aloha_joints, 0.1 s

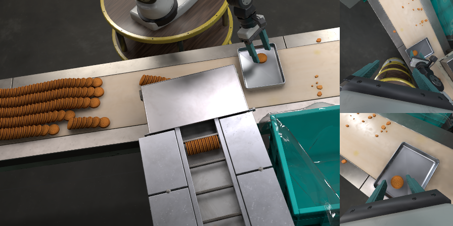R joints -16 26 -2 130 -71 13 81, 552 -70 901, 37 0 -93, 0 -100 0, 64. L joints -24 9 -8 94 -8 79 18, 511 80 1188, 0 0 -100, 0 -100 0, 110. Camera 1201 -1091 2358, -44 35 -83, 76 64 -13
[-0.412, 0.159, -0.131, 1.645, -0.137, 1.385, 0.310, 1.00, -0.276, 0.448, -0.037, 2.273, -1.247, 0.234, 1.408, 0.58]

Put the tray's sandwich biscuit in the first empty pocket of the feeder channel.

[-0.412, 0.158, -0.131, 1.646, -0.137, 1.385, 0.310, 1.00, -0.320, 0.483, -0.097, 2.279, -1.394, 0.196, 1.564, 0.58]
